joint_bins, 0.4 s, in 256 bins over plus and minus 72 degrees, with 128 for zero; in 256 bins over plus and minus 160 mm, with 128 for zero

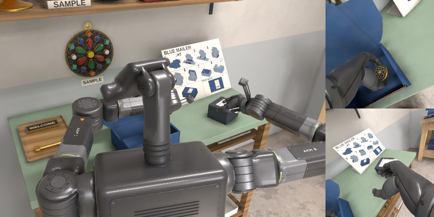R joints 68 98 -55 124 53 -37 116, 514 -393 968, 60 56 -57, 68 -73 -1, 50, tips 15 14 124, 21 79 125, 4 79 125, -13 80 121, -28 81 109. L joints 104 -9 -92 72 61 -92 96, 543 -134 852, -6 -1 -100, -96 -27 6, 48, tips 16 -15 124, 24 -77 125, 6 -78 125, -10 -42 56, -22 -41 51. Torso joints 174. Base. Camera -454 127 1569, 83 -22 -51, -24 -97 4

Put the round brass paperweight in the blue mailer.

128 128 128 128 128 128 128 132 128 128 128 128 128 128 128 128 128 128 128 128 128 128 128 120 128 128 128 120 129 129 88 128 128 128 128 128 128 128 128 128 128 128 128 128 128 128 128 128 128 128
